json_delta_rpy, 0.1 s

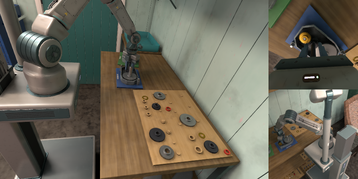R 476 308 840, 0 0 -100, 68 -73 -1, 35. Base. Camera 262 -574 1341, 24 77 -59, 97 -19 15

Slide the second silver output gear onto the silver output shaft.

{"arm": {"position": {"x": 0.2, "y": -0.9, "z": 15.0}}}
